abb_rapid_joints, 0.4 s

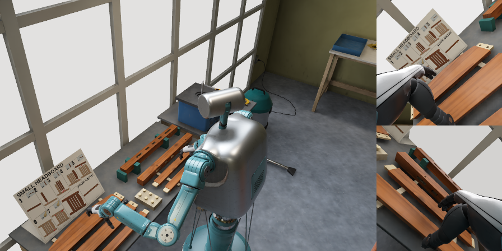R joints 3 26 -37 138 -9 -89 44, 356 -150 96, -1 0 -100, 100 0 -1, 83, tips 15 -2 124, 21 95 126, 4 96 125. L joints -1 48 22 101 54 -66 -7, 449 505 129, 0 0 -100, -100 0 0, 96, tips 15 27 114, 21 -120 116, 4 -120 117. Torso joints 242. Base. Camera -385 1175 1474, 40 -70 -59, -84 -53 6
T_ROB_R: MoveAbsJ [3.2,26.4,-36.7,137.9,-9.3,-88.8,43.5], vmax, fine, tool0;
T_ROB_R: g_MoveTo 82.8;
T_ROB_R: Set_thumb [15.3,-2.4,124.4];
T_ROB_R: Set_index [21.1,95.0,125.6];
T_ROB_R: Set_middle [4.1,95.9,125.3];
T_ROB_L: MoveAbsJ [-0.7,47.6,21.7,101.3,53.7,-65.8,-6.6], vmax, fine, tool0;
T_ROB_L: g_MoveTo 96.0;
T_ROB_L: Set_thumb [15.4,26.9,114.2];
T_ROB_L: Set_index [21.2,-119.9,115.9];
T_ROB_L: Set_middle [4.0,-120.3,116.9];
Set_torso [242.0];
Set_base [0.0,0.0,0.0];

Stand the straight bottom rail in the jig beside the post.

T_ROB_R: MoveAbsJ [2.4,26.7,-36.8,137.5,-9.8,-87.6,43.9], vmax, fine, tool0;
T_ROB_R: g_MoveTo 57.4;
T_ROB_R: Set_thumb [15.3,12.2,124.4];
T_ROB_R: Set_index [21.1,84.3,125.6];
T_ROB_R: Set_middle [4.2,86.1,125.3];
T_ROB_L: MoveAbsJ [-0.7,45.1,19.0,97.3,52.1,-60.9,-9.4], vmax, fine, tool0;
T_ROB_L: Set_thumb [15.4,18.7,119.4];
T_ROB_L: Set_index [21.1,-98.4,125.6];
T_ROB_L: Set_middle [4.0,-100.5,125.4];
Set_base [0.1,0.0,0.0];
